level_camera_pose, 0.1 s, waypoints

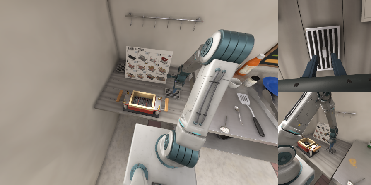R 307 653 484, 0 100 0, 25 0 97, 32. Base. Camera 719, 0 82 57, 100 0 0
R577663371500600500525500597032 B500500500

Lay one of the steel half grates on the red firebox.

R576672371500600500524500597032
